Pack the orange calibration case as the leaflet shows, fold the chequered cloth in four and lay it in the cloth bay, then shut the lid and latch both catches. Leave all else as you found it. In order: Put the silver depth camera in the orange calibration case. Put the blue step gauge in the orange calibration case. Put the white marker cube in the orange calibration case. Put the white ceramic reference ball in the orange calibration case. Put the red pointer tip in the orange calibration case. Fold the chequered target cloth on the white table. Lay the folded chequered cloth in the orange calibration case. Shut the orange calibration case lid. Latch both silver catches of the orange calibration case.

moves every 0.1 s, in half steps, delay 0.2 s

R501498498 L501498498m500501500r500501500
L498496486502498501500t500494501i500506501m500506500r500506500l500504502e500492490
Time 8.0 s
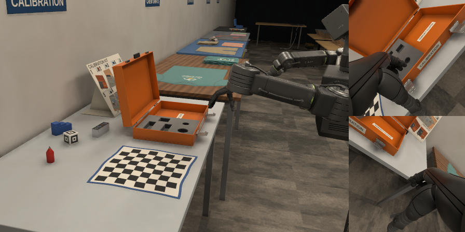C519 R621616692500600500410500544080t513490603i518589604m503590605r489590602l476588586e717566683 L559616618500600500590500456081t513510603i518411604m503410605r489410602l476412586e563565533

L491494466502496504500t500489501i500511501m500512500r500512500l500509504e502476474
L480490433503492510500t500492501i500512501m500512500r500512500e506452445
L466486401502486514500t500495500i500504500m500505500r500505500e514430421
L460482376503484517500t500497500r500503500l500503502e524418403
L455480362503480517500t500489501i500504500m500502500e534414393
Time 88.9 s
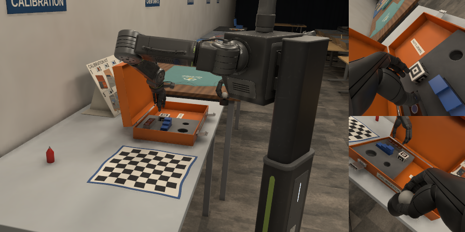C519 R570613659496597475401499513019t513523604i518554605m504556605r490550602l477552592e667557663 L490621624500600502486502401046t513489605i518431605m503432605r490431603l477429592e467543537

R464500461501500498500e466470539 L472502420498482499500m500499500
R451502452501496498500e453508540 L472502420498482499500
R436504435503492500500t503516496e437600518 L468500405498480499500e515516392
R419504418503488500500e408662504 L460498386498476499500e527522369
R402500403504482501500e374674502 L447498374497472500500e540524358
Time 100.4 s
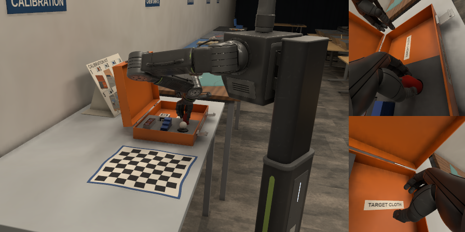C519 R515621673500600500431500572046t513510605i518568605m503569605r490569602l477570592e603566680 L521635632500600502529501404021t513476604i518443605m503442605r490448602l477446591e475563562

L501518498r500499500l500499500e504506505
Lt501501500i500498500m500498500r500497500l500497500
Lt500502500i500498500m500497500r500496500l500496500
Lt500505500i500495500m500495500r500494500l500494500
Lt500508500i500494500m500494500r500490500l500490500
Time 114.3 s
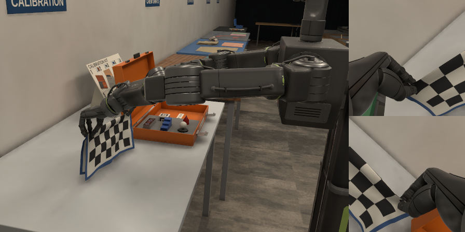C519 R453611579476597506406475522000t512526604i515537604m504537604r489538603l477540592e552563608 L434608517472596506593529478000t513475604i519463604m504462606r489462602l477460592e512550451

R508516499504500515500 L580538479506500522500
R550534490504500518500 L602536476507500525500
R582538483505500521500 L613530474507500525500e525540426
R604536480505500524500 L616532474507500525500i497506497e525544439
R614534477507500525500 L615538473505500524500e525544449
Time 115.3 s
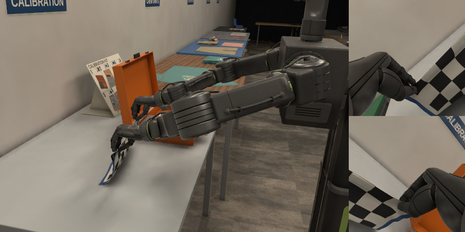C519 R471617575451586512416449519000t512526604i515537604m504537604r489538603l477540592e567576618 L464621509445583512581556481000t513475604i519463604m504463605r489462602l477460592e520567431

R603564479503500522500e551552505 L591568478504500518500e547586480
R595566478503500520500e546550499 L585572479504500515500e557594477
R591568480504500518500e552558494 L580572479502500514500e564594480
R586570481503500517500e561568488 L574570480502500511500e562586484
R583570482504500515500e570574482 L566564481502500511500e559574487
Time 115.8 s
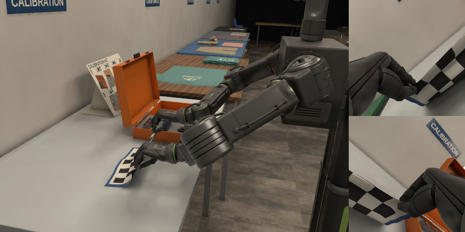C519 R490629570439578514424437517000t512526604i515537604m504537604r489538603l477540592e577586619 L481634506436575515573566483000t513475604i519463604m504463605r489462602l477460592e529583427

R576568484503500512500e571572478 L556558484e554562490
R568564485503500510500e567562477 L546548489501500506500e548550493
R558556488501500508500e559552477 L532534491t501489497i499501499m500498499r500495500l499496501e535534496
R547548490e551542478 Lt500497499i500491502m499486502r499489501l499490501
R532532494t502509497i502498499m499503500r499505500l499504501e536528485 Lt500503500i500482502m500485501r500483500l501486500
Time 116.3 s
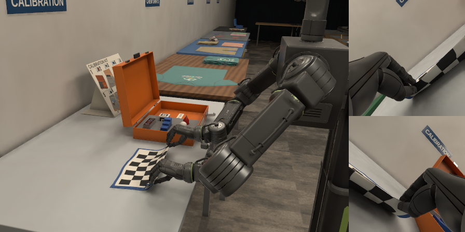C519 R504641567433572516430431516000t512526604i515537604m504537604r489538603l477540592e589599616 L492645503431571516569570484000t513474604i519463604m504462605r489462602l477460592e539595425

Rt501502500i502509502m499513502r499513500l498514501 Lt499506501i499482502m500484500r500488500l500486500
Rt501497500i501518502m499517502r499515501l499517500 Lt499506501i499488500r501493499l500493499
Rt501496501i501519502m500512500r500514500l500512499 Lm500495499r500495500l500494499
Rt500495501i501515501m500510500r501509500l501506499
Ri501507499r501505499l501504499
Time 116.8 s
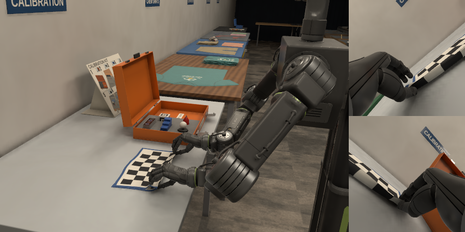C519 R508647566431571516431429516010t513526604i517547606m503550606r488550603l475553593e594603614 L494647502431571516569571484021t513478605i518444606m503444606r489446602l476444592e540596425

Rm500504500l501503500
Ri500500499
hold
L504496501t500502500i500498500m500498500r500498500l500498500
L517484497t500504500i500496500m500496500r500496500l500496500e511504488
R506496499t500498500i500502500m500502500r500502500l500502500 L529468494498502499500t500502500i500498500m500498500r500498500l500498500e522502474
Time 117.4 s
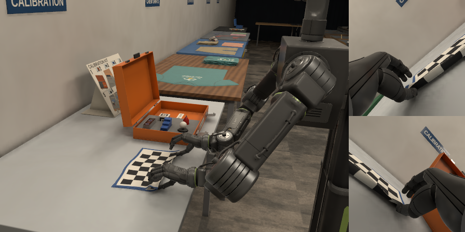C519 R509647566431571516431429516022t513522605i518557605m503557605r489557602l477559592e594603614 L494647502431571516569571484023t512478605i518443605m503443605r489443602l477441591e540596425

R517486497t500496500i500504500m500504500r500504500l500504500e515504503 L534442491498508493500t500506500i500494500m500494500r500494500l500494500e530490453
R529468494501500498500t500498500i500502500m500502500r500502500l500502500e531502508 L530422490493516485500t500509500i500491500m500491500r500491500l500491500e528472439
R535442493500494493500t500494500i500506500m500506500r500506500l500506500e545494520 L509414494492524477500e510450436
R529420494499486484500t500491500i500509500m500509500r500509500l500509500e540474537 L490416500489530472500e492430444
R510414500498476476500 L475422507488534469500
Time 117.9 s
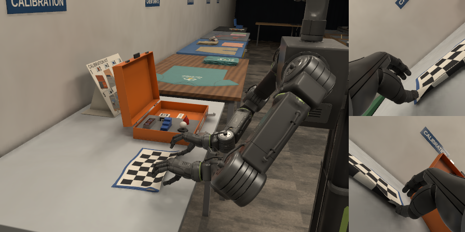C519 R511644566432571516431430516028t512519605i518560605m503560605r489560602l477562592e598603615 L498638501436575517572567480039t512486605i518434605m503434605r489434603l477432592e544593416

R489418504497470470500 L471430513487536468500
R471424506498466466500 L476442519486540472500
R463430503499464464500 L483454527485542474500
R455440494501462466500 L492468534484544478500
R448452486503460470500 L499478539483544483500
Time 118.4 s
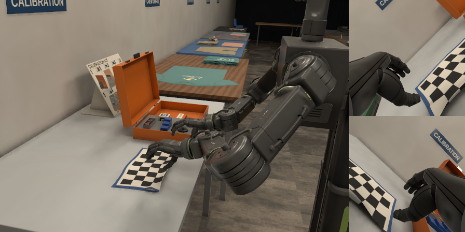C519 R511630566444583505418444504045t512510605i518568605m503568605r489569602l477571592e598592625 L495625503457587522576549457046t512490605i518431605m503431605r489431602l477429591e539578410

R438466476504458471500 L501484543483546485500
R430478471507456473500 L504488545483546485500e453448530
R426484465508456476500 L504490545483546485500
R423488463508456476500e401438482 L506492546481546486500
R421488462508456476500 L504492545481546486500
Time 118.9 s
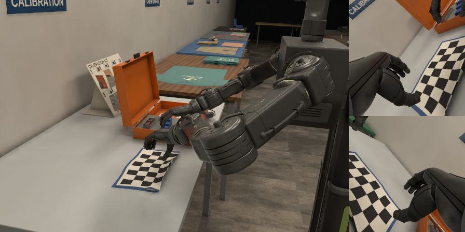C519 R500623562462593495410462479046t512510605i518569605m503569605r489569602l477571592e584581627 L495622511474594522564533431046t512490605i518431605m503431605r489431602l477429591e531569414

R421488462509456477500 L504490548481548486500
R421488462509456477500 L504490548483546485500
R423490463509456477500 L504490548483546485500
R426490463509456477500 L506494546482546487500
R431492462511456478500 L505500544483546490500e456410600
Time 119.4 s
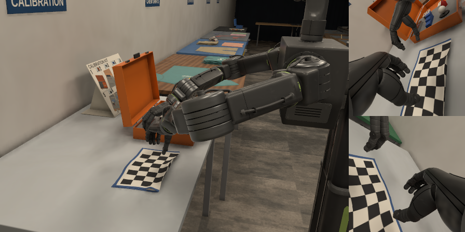C519 R485622554480598492416479450046t512510605i518569605m503569605r489569602l477571592e564567620 L496621520489598515541518410046t512490605i518431605m503431605r489431602l477429591e521555425

R445500460510454483500 L505506544483546493500e468444588
R462508454509454487500 L506514542485548497500e475492574
R476518452510452490500 L509520542487548498500e480528560
R486522452509452492500 L512522541488548499500
R491524458508458493500 L512522534491542498500
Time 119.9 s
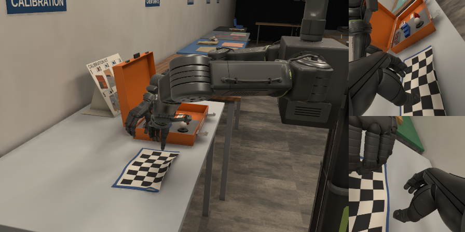C519 R474622547495600496433494426046t512510605i518569605m503569605r489569602l477571592e550563606 L496623529498600505511505401046t512490605i518431605m503431605r489431602l477429591e514545441

R497520468506468495500 L511516528494534498500
R500510480504480498500 L510510517
R503504490
L505500504500504500500
hold
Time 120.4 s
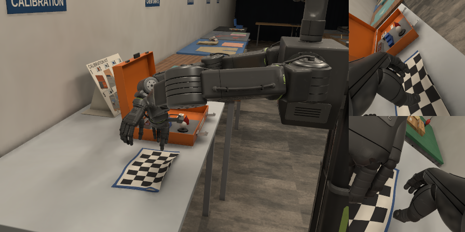C519 R472626541500600500452500412046t512510605i518569605m503569605r489569602l477571592e545567596 L498626534500600500487500401046t512490605i518431605m503431605r489431602l477429591e513552447

hold
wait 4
R504498501
hold
hold
hold
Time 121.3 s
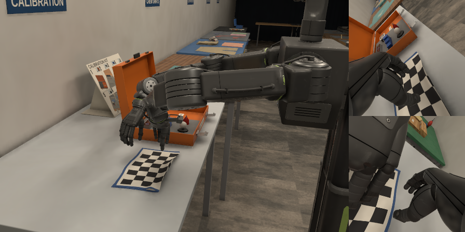C519 R472626540500600500453500412046t512510605i518569605m503569605r489569602l477571592e545567596 L498626535500600500486500401046t512490605i518431605m503431605r489431602l477429591e513553447

R502514501 L502514501
R499532502499500502500 L500532503502500501500
R498562503 L500562507
R494582505496500502500 L497582510e503560530
R494592505 L497592510502500501500e505568534
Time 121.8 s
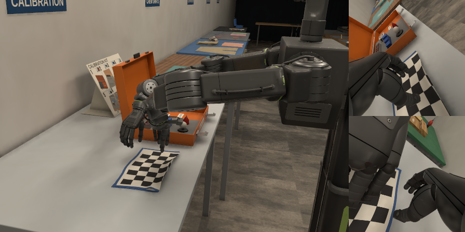C519 R472630541500600500453500412046t512510605i518569605m503569605r489569602l477571592e545569595 L498630535500600500486501401046t512490605i518431605m503431605r489431602l477429591e513556448

R494586505 L497586510e509564529
R498570503 L500570507503500502500e509554522
R500554503 L502552504e508544516
R503540500 L502540501e508534513
R504532501 L503532500e506530512
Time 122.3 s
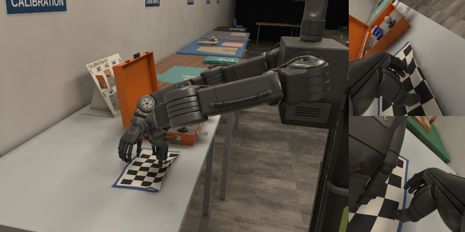C519 R470646542500600498453498412046t512510605i518569605m503569605r489569602l477571592e546578587 L497646537500600502486502401046t512490605i518431605m503431605r489431602l477429591e514567453

R503520500 L503520500e504518508
L503510500500500500500
hold
Rt501500500
Lt502500500
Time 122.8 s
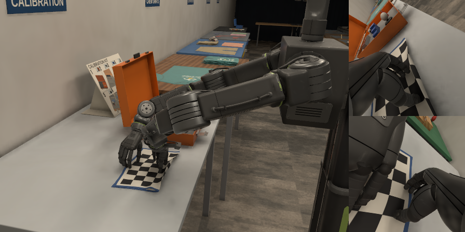C519 R470649541499600499453498412046t512510605i518569605m503569605r489569602l477571592e546580583 L497649537499600502486502401046t511490604i518431605m503431605r489431602l477429591e515569454

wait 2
Lt502500500
Rt501503500i500497500m500497500r500497500l500498500 Lt501497500i500503500m500503500r500503500l500504500
Rt500505500i500495500m500495500r500495500l500496500 Lt501495500i500505500m500505500r500505500l500506500
Ri500495500r500495500l500496500 Ll500506500
Rt500505500i500495500m500495500r500495500l500496500 Lt501495500i500505500m500505500r500505500l500506500
Ri500495500m500495500r500495500l500496500 Lt501495500i500505500m500505500r500506500l500506500
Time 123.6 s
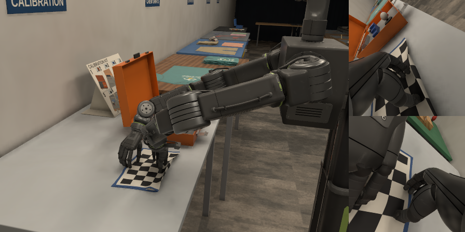C519 R470649542499600499453499412042t512510604i518565605m503565605r489565602l477567592e545580583 L497649537500600502486502401042t512489604i518435605m503435605r489435603l477435591e515569454

Rt500505500i500495500m500495500r500495500l500496500 Li500505500m500505500r500506500l500506500
Rt500501500i500495500m500495500r500495500l500496500 Lt501500500i500505500m500505500r500506500l500505500
Ri500495500m500495500r500495500l500496500 Li500505500m500505500r500506500l500505500
Ri500495500m500495500r500495500l500495500 Li500505500m500505500r500506500l500505500
Ri500495500m500495500r500495500l500495500 Li500505500m500505500r500506500l500505500
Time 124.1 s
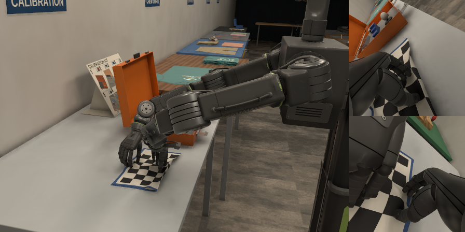C519 R470649542499600499453499412035t512510604i518559605m503557605r489558602l477561592e545580583 L497649537500600502486502401035t512489604i518441605m503441605r489444603l477443591e515569454

Rt500501500i500495500m500495500r500495500l500495500 Li500506500m500505500r500506500l500505500
Ri500495500m500495500r500495500l500494500 Li500506500m500505500r500506500l500505500
Ri500495500m500495500r500495500l500494500 Li500506500m500506500r500506500l500504500
Ri500494500m500495500r500495500l500494500 Li500506500m500506500r500506499l500505500
R503506502i500494500m500495500r500495500l501494500 L502508497i500507500m500506500r500506499l500505500
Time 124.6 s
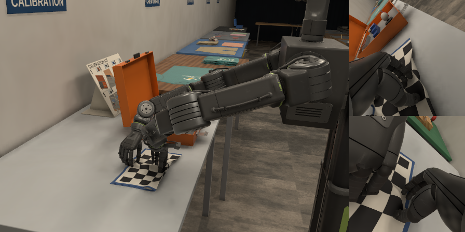C519 R470649541499600498453498412029t513510604i518553606m503550605r489550602l476553592e545580583 L497649537500600502486502401029t512489604i518448606m503447606r489453603l477450592e515570454

Ri500493499m500495500r500495500l501494500 Li500507499m500506499r500506500l500505500
Ri500498499m500495500r500495500l500494500 Li500507499m500506499r500505500l500505500
Rm500495499r500495500l500494500 Li500507499m500506500l500505500
Ri500502500m500495500r500495500l500494500 Lm500505500
Rt499505500i500501500m500499500r500498500l500497500 Li500504499m500506500
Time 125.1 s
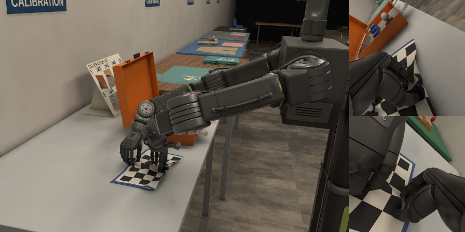C519 R470649541499600498453498412022t514511604i518548605m503543605r489542602l476544592e546580583 L497649537500600502486502401021t512489604i518457605m503454605r489461602l477458592e515570454

Rt499511499i500497499m500499499r500499500 Lt501490500i500501500m501501499
Rt500518498i500493498m500498498r500499500 Lt501483499i499504499m501502499
Rt500520497i499491498m500496499 Lt502477497i499507497m501504498
Rm500496499r500498500l501499500 Lt502479496i499508496m500505498
Rt499512497i499493498m501495499 Lm500506498
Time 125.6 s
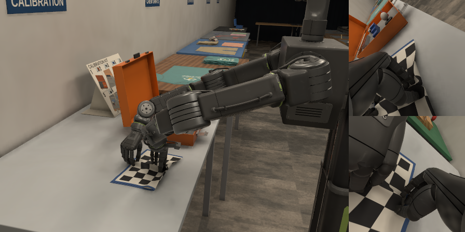C519 R470650542499600499453498412005t515524603i518543604m503539604r489539602l476541592e546580583 L497649537499600502486502401007t512480604i517462604m504459605r489461602l477460592e515569454

Lt502484496i499507497
R502502501t499511497i500493498 L503504500m500504500
R502492501 L503496500t501484496
R503480502i500493498 L503482500t501483496
R504462501 L503464500i497505498
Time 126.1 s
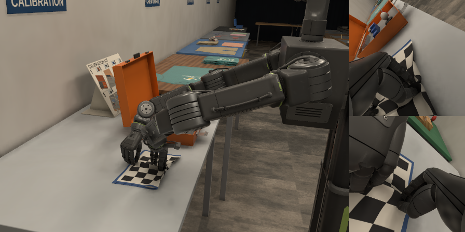C519 R470649541499600498453498412000t515526603i517541604m504537604r489538602l477540592e546580583 L497649537500600502486502401002t512478604i520464603m503463604r489461602l477460592e515569454

R504446501t499512497i499493498 L504448498
R506442499 L506444499t502483495
R506448499i499493497e496470522 L506450499
Rt500513496i500492496 L503468500
R503482500
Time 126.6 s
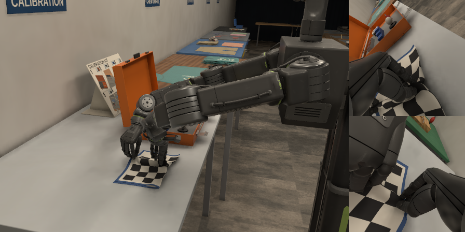C519 R470641542499600499453498412000t514527604i517540605m504537604r489538602l477540592e546576589 L497641537500600502486502401001t512477604i520464603m503463605r489461602l477460592e514564451

hold
L503496500
R503496500
hold
hold
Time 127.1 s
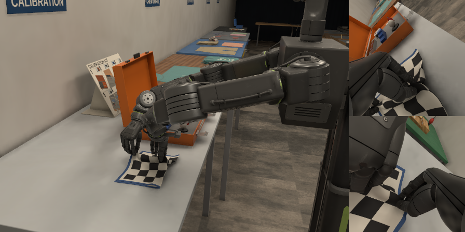C519 R470639542499600498453498412000t515527604i519541605m504538605r489538602l477540592e545574591 L497639537500600502486502401001t512477604i520464603m503463605r489461602l477460592e514563451

hold
R503484500498500496500 L500482500498500496500e499488502
R503466500499500492500 L500460500499500492500e496480502
R502438501497500483500 L497424500496500485500
R504416501497500478500 L498398499494500478500
R505398496496500475500 L497376498492500474500
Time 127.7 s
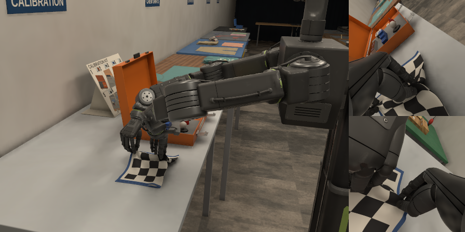C519 R470635542503600498453499412000t515527604i519541605m504538605r489538602l477540592e545572590 L497635537503600501486502401001t512477604i520464603m503463605r489461602l477460592e513560451

R507390490496498472500 L496366495492502474500e496448499
R509386482496498475500 L498362486492502474500e495440496
R510384473495500476500i498492497 L499362477492502477500
R513386462497500480500e480438473 L505366464494500481500
R514390453496500485500 L510368453495500484500m501503498
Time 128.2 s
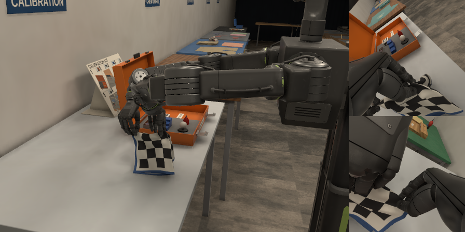C519 R471615539520598495454505412000t515527604i519541605m504538605r489538602l477540592e541562588 L496610535519598496486499401001t512477604i520464603m503463605r489461602l477460592e512549449

R516398447498500489500t499514496i498491496 L514374441497500488500
R518408446499500492500 L515384436497500490500
R516424452 L513404442498500493500
R514440461 L512426454e514466468
R509462474 L507454473498500496500
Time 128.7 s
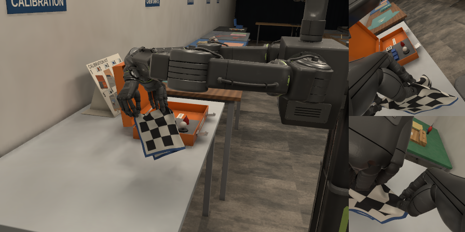C519 R474595530527596494454507412000t514527604i517541605m504538605r489538602l477540592e539552585 L498586525527596494486498401001t512477604i520464603m503463605r489461602l477460592e515539439

R506480489498500499500 L505476486
hold
hold
hold
hold
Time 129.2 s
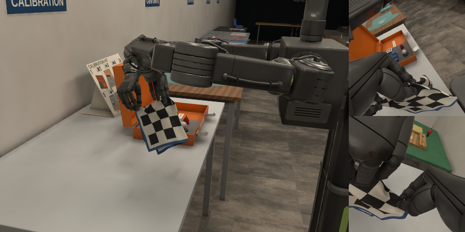C519 R474591527528596493454507412000t514527604i517541605m504538605r489538602l477540592e538550583 L499580521529596493486497401001t512477604i520464603m503463605r489461602l477460592e516535437

hold
B500499500
B501494500
B501486500
B502476500
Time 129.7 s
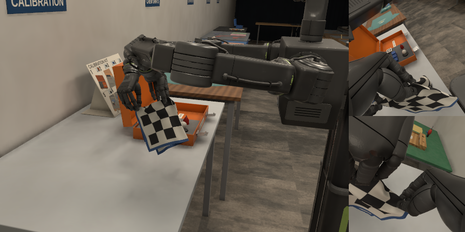C519 R474591527528596493454507412000t514527604i517541605m504538605r489538602l477540592e538550584 L499580521529596493486497401001t512477604i520464603m503463605r489461602l477460592e517535437

B503467500
B504458500
B504450500
B505443501
B506438501
